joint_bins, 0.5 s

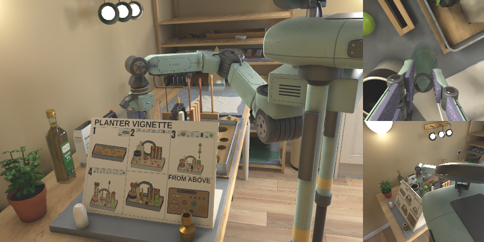R joints 44 109 -81 102 -70 95 -20, 699 82 181, 0 0 -100, -98 18 0, 24. Torso joints 617. Base. Camera -44 840 625, 56 -74 -37, -81 -58 -7

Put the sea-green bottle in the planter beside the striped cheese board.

136 156 160 114 160 155 142 24 128 128 128 128
